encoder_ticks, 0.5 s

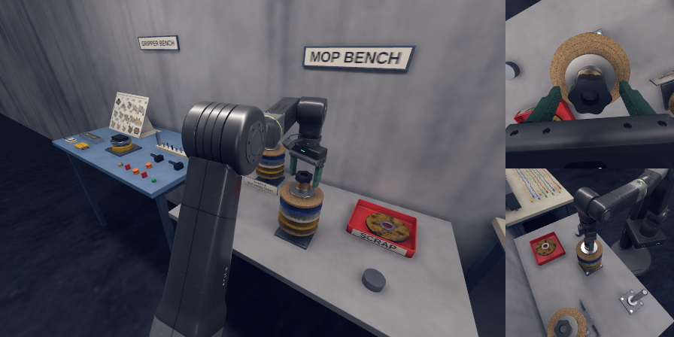R joints 61 38 50 0 92 26, 293 -545 253, 0 0 -100, 100 5 0, 85. Torso joints 346. Camera -96 -55 633, 71 -51 -50, -58 -81 0
2736,2481,2617,2047,3093,2348,85,346

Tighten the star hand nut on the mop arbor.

2727,2463,2576,2047,3152,2355,85,346
